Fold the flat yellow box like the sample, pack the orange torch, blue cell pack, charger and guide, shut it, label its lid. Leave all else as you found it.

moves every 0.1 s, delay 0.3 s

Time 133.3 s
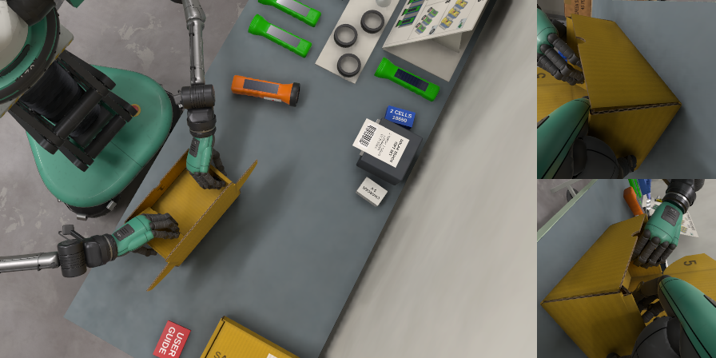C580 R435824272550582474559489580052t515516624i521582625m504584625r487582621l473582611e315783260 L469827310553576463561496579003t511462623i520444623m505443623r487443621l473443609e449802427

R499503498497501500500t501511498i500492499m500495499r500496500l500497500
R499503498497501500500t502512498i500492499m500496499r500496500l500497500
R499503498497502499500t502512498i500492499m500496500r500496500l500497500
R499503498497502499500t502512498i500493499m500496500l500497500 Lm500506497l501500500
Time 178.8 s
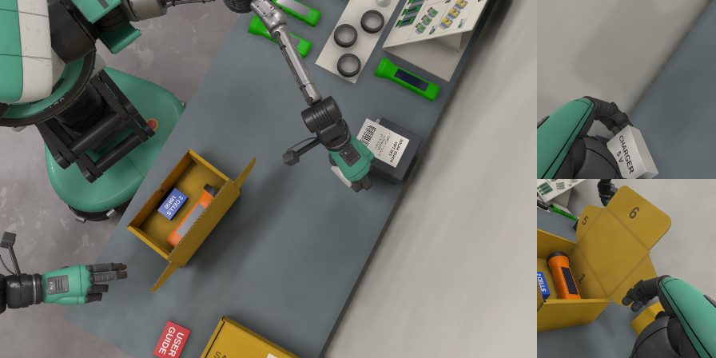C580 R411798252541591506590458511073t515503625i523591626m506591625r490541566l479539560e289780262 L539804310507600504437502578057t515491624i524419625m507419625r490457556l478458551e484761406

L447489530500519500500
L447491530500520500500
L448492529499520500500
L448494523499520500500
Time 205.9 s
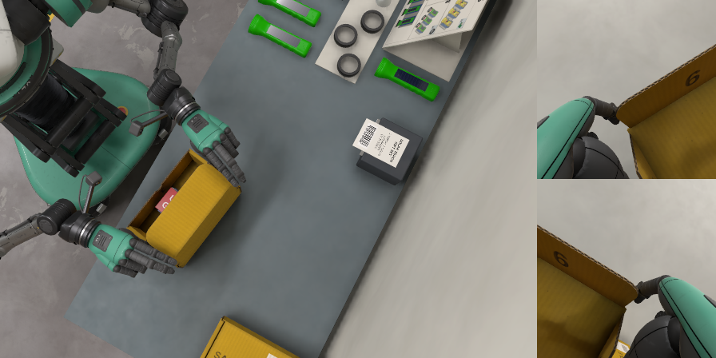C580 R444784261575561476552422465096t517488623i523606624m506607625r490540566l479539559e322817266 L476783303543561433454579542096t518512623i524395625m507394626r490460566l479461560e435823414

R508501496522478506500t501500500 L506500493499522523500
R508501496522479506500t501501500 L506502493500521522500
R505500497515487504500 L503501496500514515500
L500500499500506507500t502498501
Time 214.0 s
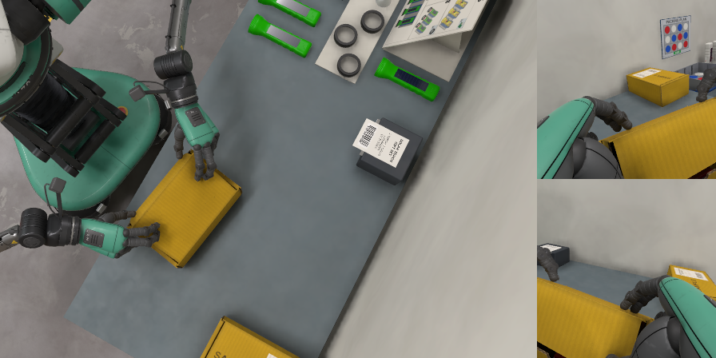C580 R430800280555578530579462452056t516513624i524582625m506586625r490541563l479539557e304790253 L455800312485578440435538566068t515494624i523415626m506408625r490460566l479461559e445798438

R496511504497500497500m500496500 L495510503498500496500t500496500i500503500m500499500
R497509503499500500500t500506499m500495499r500500499l500501499 L496508503t499500500i500500499m500501500
R498507502501500501500i500496499 L497506502501500501500t500494499i500502499m500505499l500500499
R497504502504500504500t500501500i500499500m500499500l501500500 L498503502502500505500t500497500i500500499m500504500
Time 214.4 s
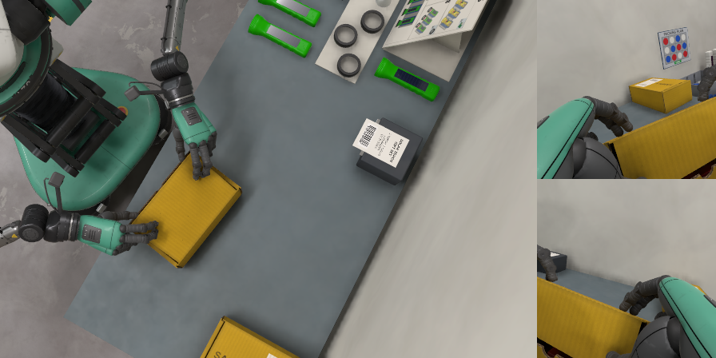C580 R429804281562575523575452455050t515516625i524579625m507583625r490541563l479539557e300793254 L454804312493576435440548563056t515488625i523419626m506415625r490460566l479461560e442799442

R497502502507499507500t500498500i500502500m500501500r500500501l500499501 L498501503504500508500t500502500i500497500m500499500l499500500
R496500502508499508500t500497500i500504500m500502500 L497500504506501510500t500507500i500493500m500496500l500500501
R496500502508499509500t500496500i500504500m500502500 L497500504507501511500t500507500m500496500
R496500503508499509500t500496500i500503500m500501500e503491497 L497500503506501511500i500496500
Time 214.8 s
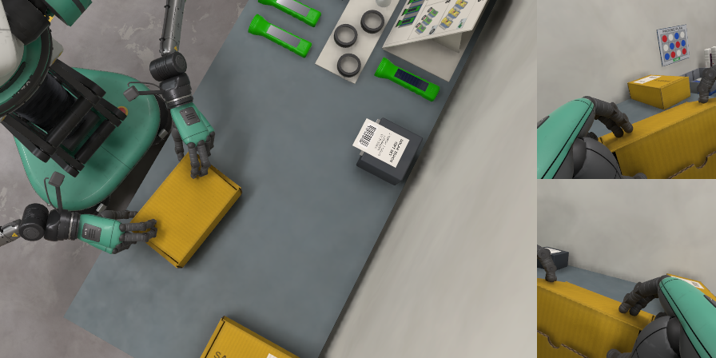C580 R427806282557578528578460452050t515517624i524579625m507585625r490541563l479539557e300792254 L453805314487578438436541565055t515487624i523418625m506416625r490460566l478461559e442799442

R496500503509499509500t500498500m500498500e503491497 L497500503506500510500i500500501
R495506503506500506500t500492500i500507500m499503500 L495506504504500507500t500504500i500496501m500497500
R494512504t500491500i500508500m499505500r500500501l501500501 L494512505i500497500
R495511504t500492500m499505500r500500502l501500502 L495512504
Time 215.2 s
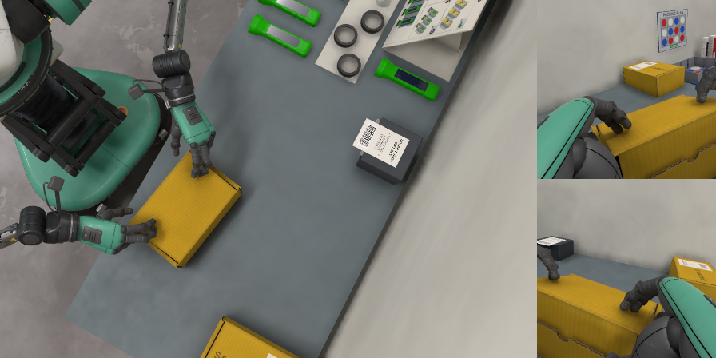C580 R426806283547580538582475449058t515513624i524582625m507590625r490541564l478539558e301789253 L452805315476580445432526569066t515493624i523413625m507411625r490460566l479461560e444797441

R497505502m499504500 L497505502
Lm499501500
Rt500499500 Lm499503500
Rm499500500
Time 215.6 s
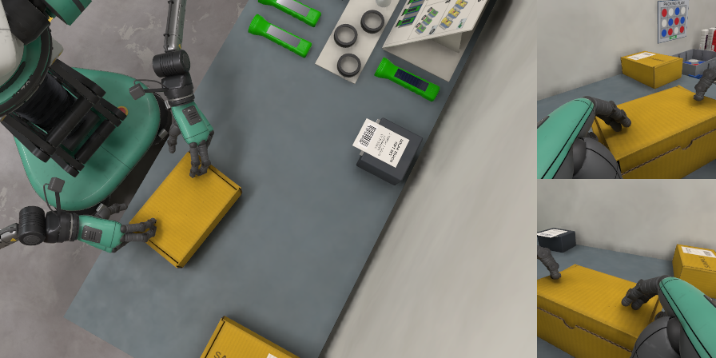C580 R424809284547580538583476449074t515504624i524590625m507596625r490541565l479539559e300789253 L450809317475580445432525569073t515496624i523410625m507407625r490460566l479461560e443797443

Rm499499500 Lm499504500
Rm499498500
R501500500 Lm500505500
R501501500m500498500
Rm500498500 Lm500505500
hold
Rm500498500
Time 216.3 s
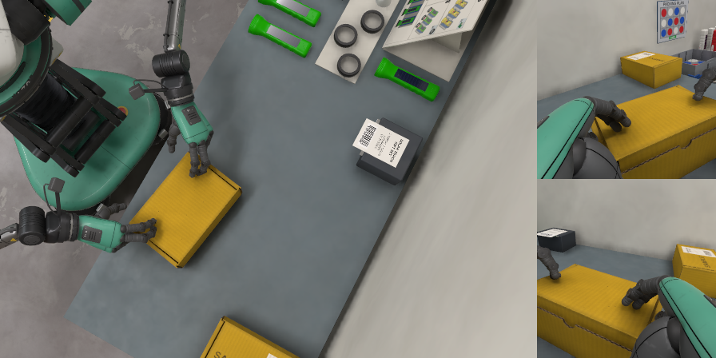C580 R424810284547580538583476449074t515503624i524590625m506595625r490541566l479539559e300790253 L450809317475580445432525569072t515496624i523410625m506409625r490460566l479461560e443797443

hold
R499502501501501501500t500499500i500501500m501498500 L499502500501499501500t500501500i500499500
R499507501503501502500 L499507501502499503500e501498500
R498511501503500503500 L498511501503500504500m499502499
R499510501m500499501 L499511501
R499508501501500501500 L499508500m499501500
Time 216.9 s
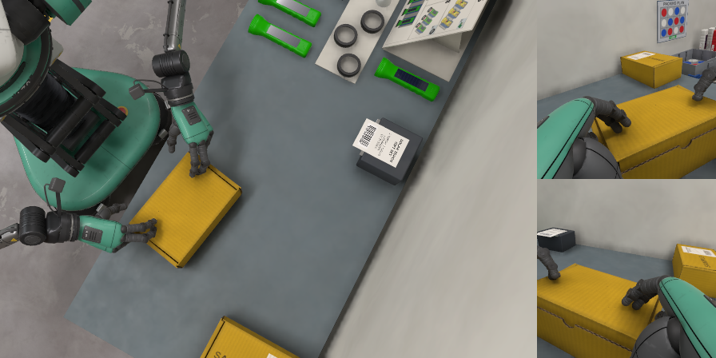C580 R424810284547580538582477448074t515503624i524590625m506594625r490541566l479539559e300790253 L450809317474580446431524568072t515497624i523410625m506410625r490460566l479461560e443797443

R500506500 L500507501m500500501
R500507500 L500507500
R501507500 Lm499500501
Rm498498500
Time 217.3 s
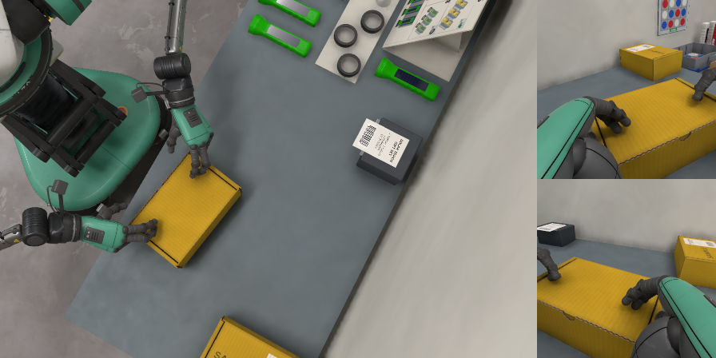C580 R423813285545580540583479448075t515503624i524591625m507595625r490541566l479539559e300791253 L449812317472580447431521569072t515497624i523409625m506411624r490460566l479461560e443797443

L501506499
Rm497497501
hold
Lm497500502
